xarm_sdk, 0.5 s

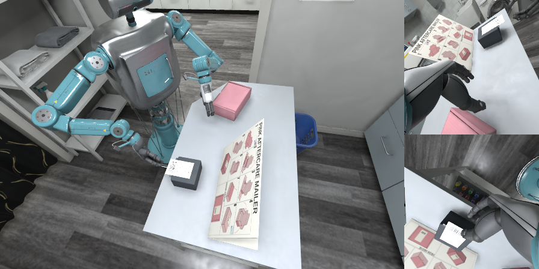R 497 -317 84, 95 27 -17, -16 -5 -99, 34, tips 15 23 124, 21 71 125, 4 71 125. L 474 40 126, -3 1 -100, -87 49 3, 65, tips 15 -7 125, 22 -87 125, 4 -87 125. Base. Camera 961 -436 833, -45 39 -81, 73 68 -8
right.set_servo_cartesian([497.0, -317.2, 84.3, -99.9, -0.1, -74.3])
right.set_gripper_position(297)
right.move_thumb(14.9, 22.9, 124.0)
right.move_index(21.2, 71.3, 124.8)
right.move_middle(4.2, 71.4, 125.0)
left.set_servo_cartesian([473.9, 40.2, 125.6, 178.2, 0.0, -119.4])
left.set_gripper_position(577)
left.move_thumb(14.9, -7.0, 124.6)
left.move_index(21.5, -87.2, 125.4)
left.move_middle(4.2, -87.1, 125.3)
base.move(0.0, 0.0, 0.0)

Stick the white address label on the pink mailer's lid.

right.set_servo_cartesian([523.5, -308.0, 81.2, -99.9, -0.1, -75.3])
right.set_gripper_position(232)
right.move_thumb(14.9, 26.9, 124.0)
right.move_index(21.2, 68.3, 124.8)
right.move_middle(4.3, 67.4, 125.0)
left.move_thumb(14.9, -7.0, 124.7)
left.move_index(21.5, -87.0, 125.4)
left.move_middle(4.2, -87.3, 124.7)
base.move(0.0, 0.2, 0.0)
